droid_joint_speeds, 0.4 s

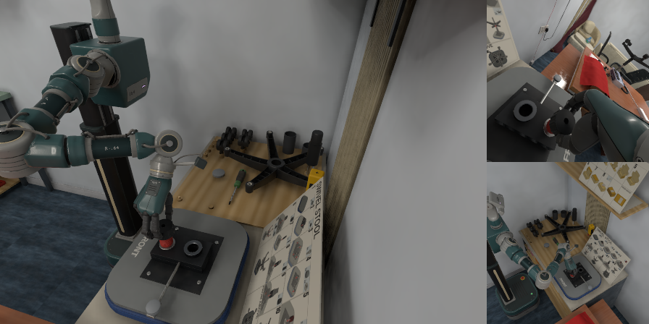R joints 52 76 -63 115 48 -107 126, 422 -424 879, 0 0 -100, -4 -100 0, 45, tips 15 16 124, 24 77 125, 5 75 125, -10 42 56, -22 42 51. Torso joints 668. Base. Camera 741 -843 1429, -20 80 -57, 97 25 2

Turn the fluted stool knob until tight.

[0.00, 0.00, 0.00, 0.01, -0.02, 0.04, -0.05, 0.68, -0.010, -0.077, 0.033, 0.001, 0.038, 0.012, 0.000, 0.039, 0.015, -0.001, 0.003, -0.001, 0.000, 0.000, 0.000, 0.000, 0.000, 0.000, 0.000]
